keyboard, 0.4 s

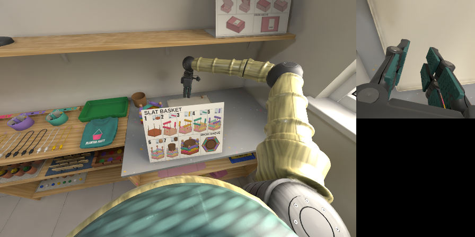R 69 544 766, 0 100 0, -23 0 -97, 31. Base. Head -20 47. Camera 656, 0 73 68, 100 0 0

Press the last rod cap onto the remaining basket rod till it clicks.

> d78 f19 w47
